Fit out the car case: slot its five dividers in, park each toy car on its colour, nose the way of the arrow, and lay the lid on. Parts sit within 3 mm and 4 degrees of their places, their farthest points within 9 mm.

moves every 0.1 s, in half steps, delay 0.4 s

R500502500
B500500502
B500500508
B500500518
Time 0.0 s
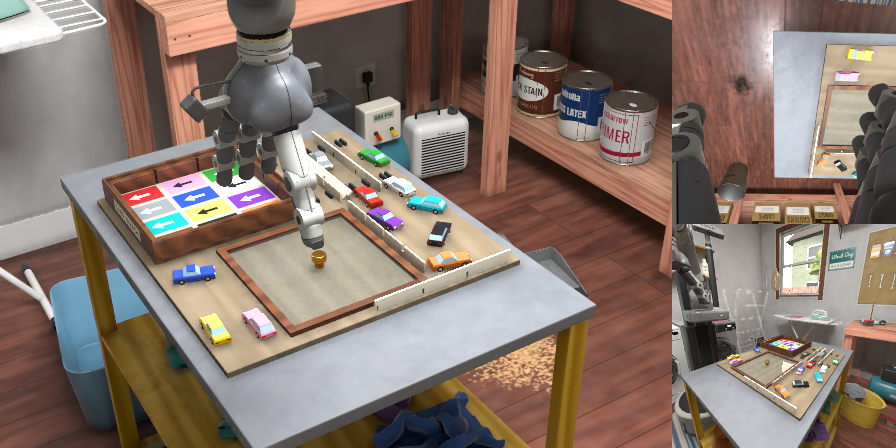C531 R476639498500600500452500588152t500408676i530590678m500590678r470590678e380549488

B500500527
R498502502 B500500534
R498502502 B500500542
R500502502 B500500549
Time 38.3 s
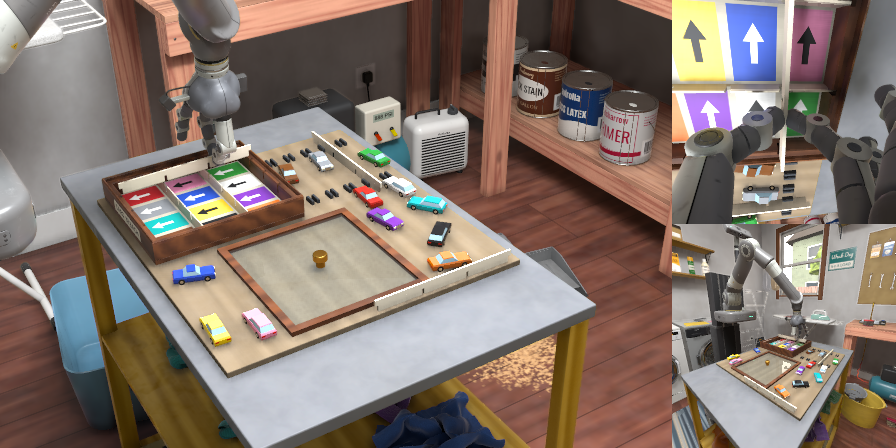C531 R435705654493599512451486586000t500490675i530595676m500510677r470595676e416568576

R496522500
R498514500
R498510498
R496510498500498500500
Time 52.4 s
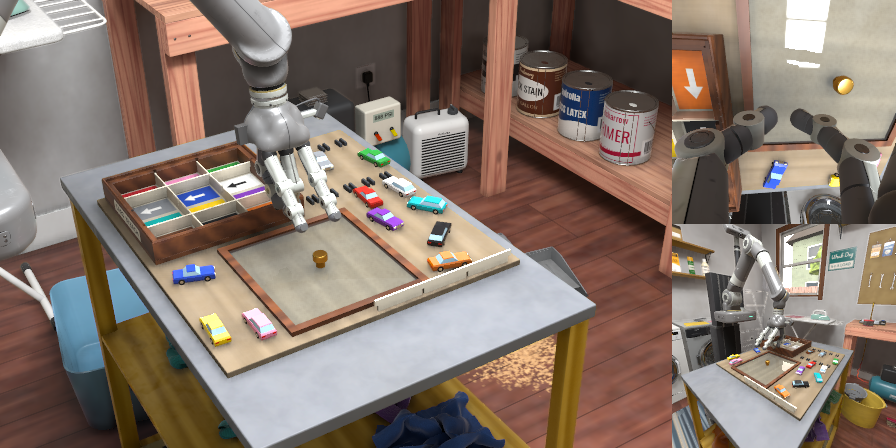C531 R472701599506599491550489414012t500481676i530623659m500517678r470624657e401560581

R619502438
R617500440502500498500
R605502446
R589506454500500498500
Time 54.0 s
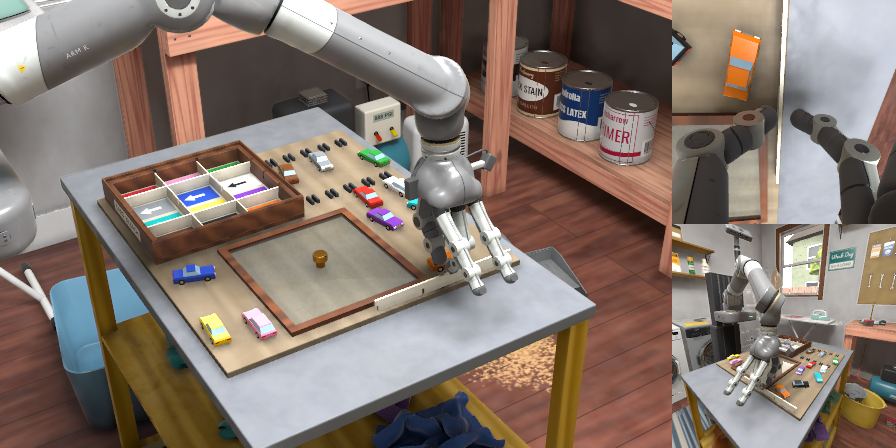C531 R534710568505599491550490414012t500481676i530622660m500517678r470624657e439598566

R498526498
R496524498
R496518498
R496512498
R496508498
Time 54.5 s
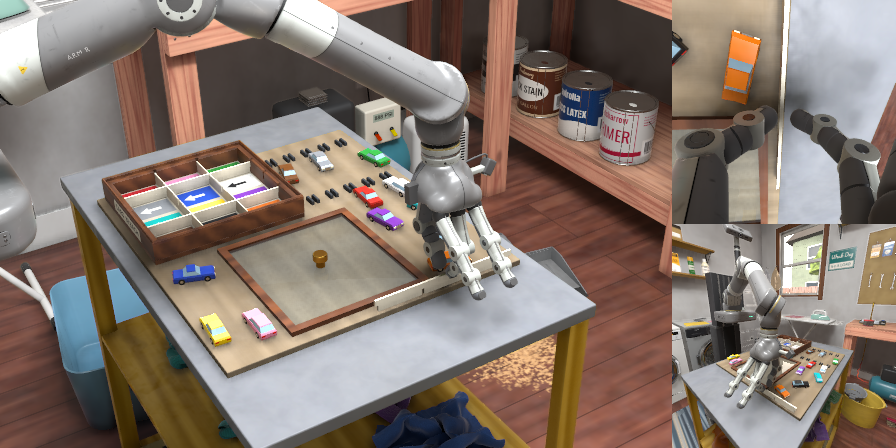C531 R534714568505599491550490414012t500481676i530622660m500517678r470624657e440600566

hold
hold
hold
Rt500505500i500503497m500496500
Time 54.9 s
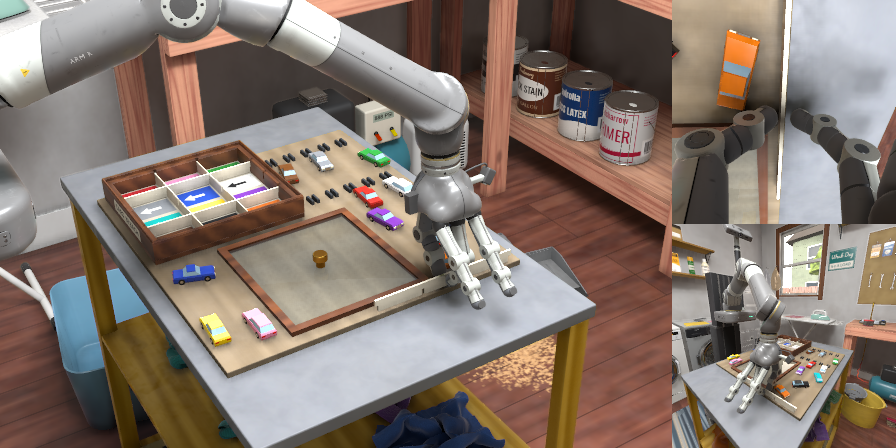C531 R534716568505599491550490414012t500481676i530622660m500517678r470624657e440602566

hold
Rm500496500
Rt500505500m500495500
Rt500505500
Rt500505500m500495500
Rt500503498i500503497m500494497r500499501
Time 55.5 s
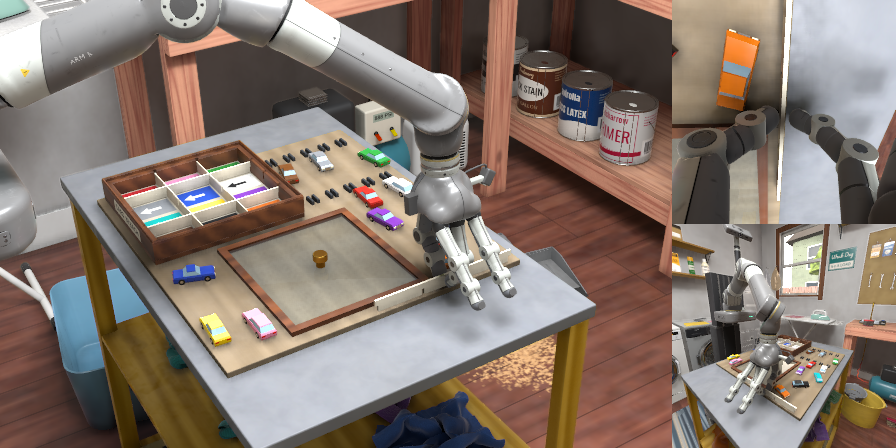C531 R534717568505599491550489414007t500484676i530622660m500514678r470624657e440602566

Rt500509495i500499500m500483492r500494505
Rt500516491i500496503m500474485r500493506
Rt500517491i500494505m500473485r500492506
Rt500517492i500495504r500492506
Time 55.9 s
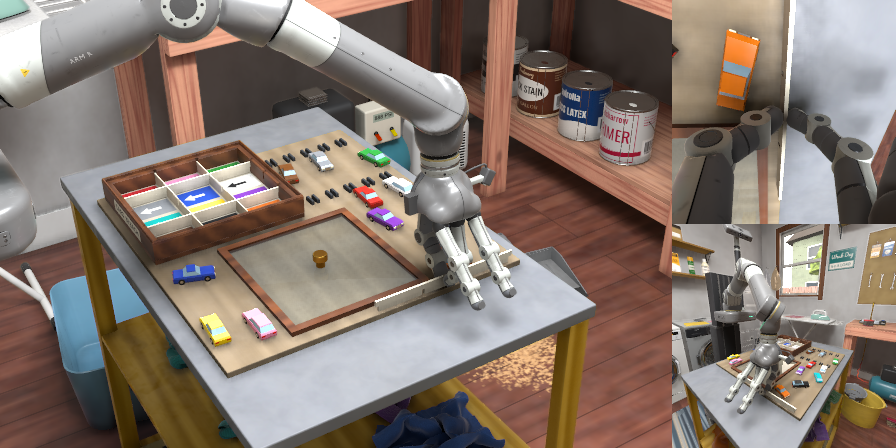C531 R534717568505599491550489414001t500488676i530621660m500512679r470624657e440602566

Ri500496503r500492506
Ri500496502r500492505
Ri500497502r500492505
Ri500498501r500492505
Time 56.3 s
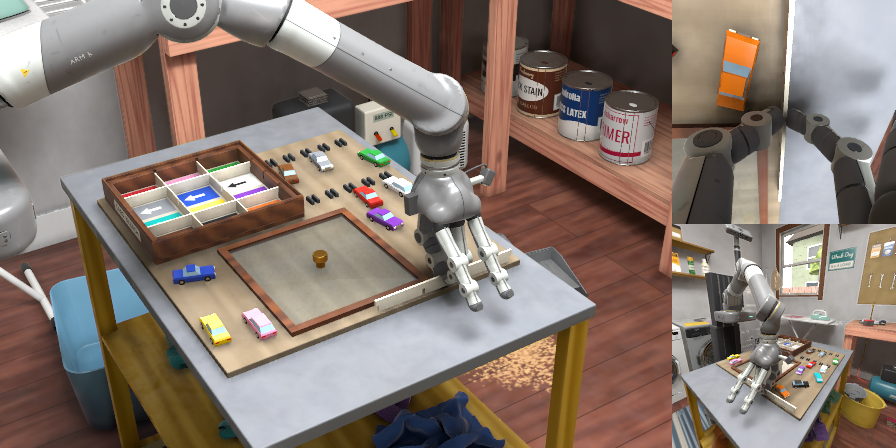C531 R534717568505599491550489414000t500489675i530614666m500510677r470618662e440602566

R496490500i500495503r500492505
R496472500i500495503r500492505
R492450502
R486432506i500496502r500496502
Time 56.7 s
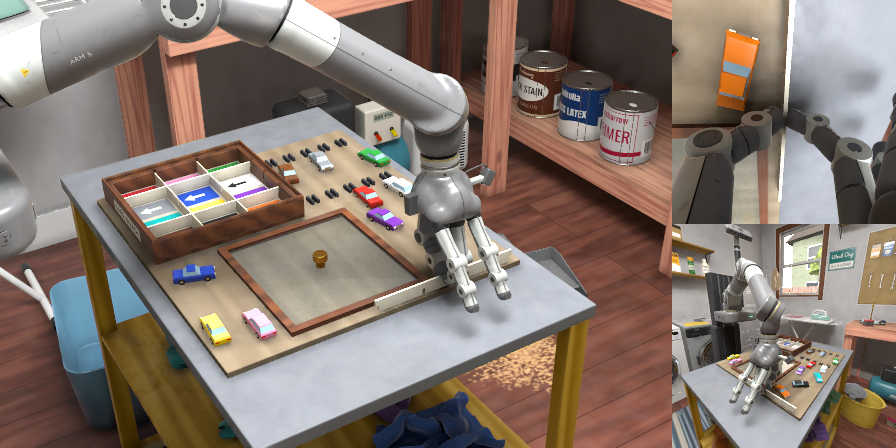C531 R534717568505599491550489414000t500489675i530609670m500510677r470608669e440602566

R466430519
R435446537
R407468554i500497501r500499500e455438529
R389486568
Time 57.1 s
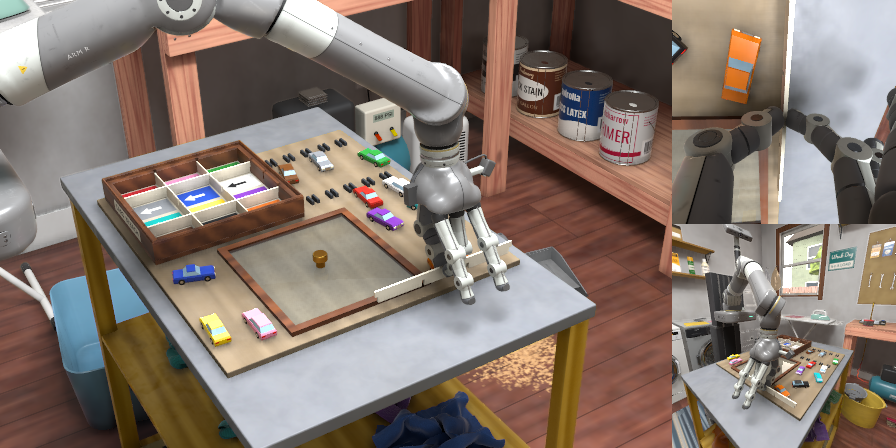C531 R534711568506599491550489414000t500489675i530605672m500510677r470599675e439598566

R381498574i500496502r500498500
R377502576i500496502r500498501
R377502576
R377500574
